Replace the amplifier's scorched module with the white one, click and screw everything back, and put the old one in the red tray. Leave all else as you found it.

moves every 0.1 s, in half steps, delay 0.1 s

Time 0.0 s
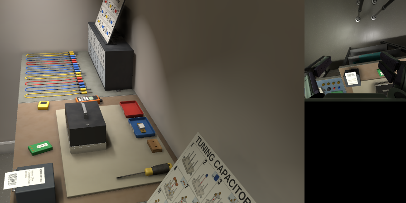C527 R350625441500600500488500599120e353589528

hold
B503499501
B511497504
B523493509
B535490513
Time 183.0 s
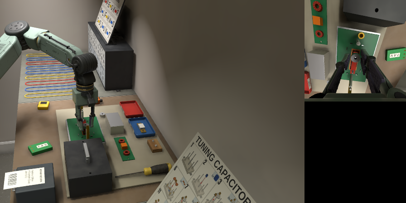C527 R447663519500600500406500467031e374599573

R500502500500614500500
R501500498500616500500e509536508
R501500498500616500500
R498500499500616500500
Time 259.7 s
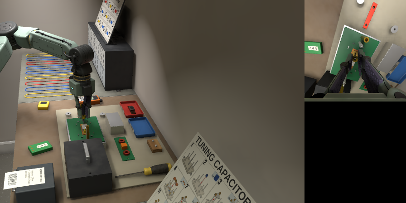C527 R442660534500600500577500564014e361598574

hold
R500502500
R500508500
R500516500
R500516500
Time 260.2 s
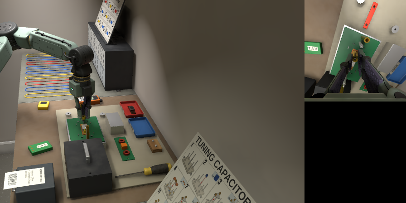C527 R442662534500600500577500564014e361599574

R500512500
R500510500
R500510500
hold
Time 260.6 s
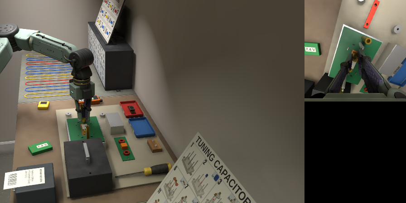C527 R442664534500600500577500564014e361600575

hold
hold
R500514500
R500528500
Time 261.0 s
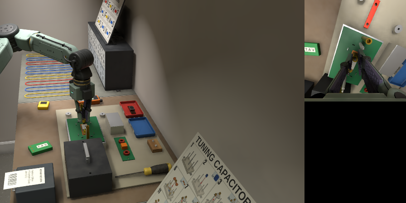C527 R442666534500600500577500564014e361601575

R500520500
R500506500
hold
hold
R500500500500500500512
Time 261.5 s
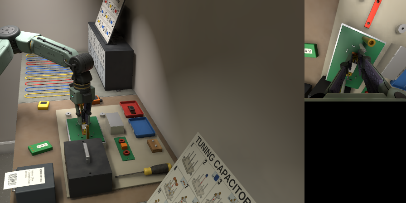C527 R442668534500600500577500564014e362602575

hold
hold
hold
R500478500e497484497
